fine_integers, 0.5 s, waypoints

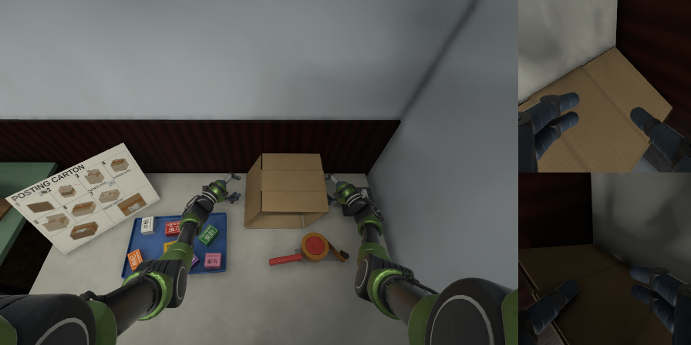R 656 -280 117, 61 45 -65, -68 -12 -72, 55, tips 0 -37 145, 12 35 147, -12 36 146. L 661 96 116, 56 -56 -60, 67 -12 74, 55, tips 0 37 145, 12 -35 146, -12 -35 147. Base. Head 0 55. Camera 106 -1 1019, 57 0 -82, 0 -100 0
65634,-27977,11722,-18685,13418,-3282,5510,0,-3672,14545,1151,3533,14666,-1151,3561,14646,66060,9637,11643,18495,12422,2161,5469,0,3654,14538,1152,-3513,14644,-1151,-3537,14663,0,0,0,13,9601

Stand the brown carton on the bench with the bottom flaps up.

65575,-22669,11701,-18677,13410,-3286,5521,0,-3709,14525,1152,3514,14691,-1151,3570,14640,66082,8786,11625,18488,12430,2154,5466,0,3659,14534,1152,-3541,14619,-1151,-3521,14610,3,-2,-3,25,9603
